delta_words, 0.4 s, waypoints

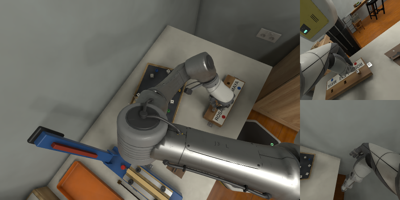R 186 317 532, 0 100 0, -64 0 77, 104, tips 9 -10 133, 25 112 135, 7 113 135, -11 113 131. L 202 671 204, 7 100 -5, -80 9 59, 0, tips 17 -42 134, 17 -59 136, 7 -47 77, -11 -44 69. Camera 778, -12 93 34, 99 13 0

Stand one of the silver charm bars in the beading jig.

R right 0 tipaway 0i500500500 L right 1 down 3 away 1t500497499i500503499m500500500r500500501
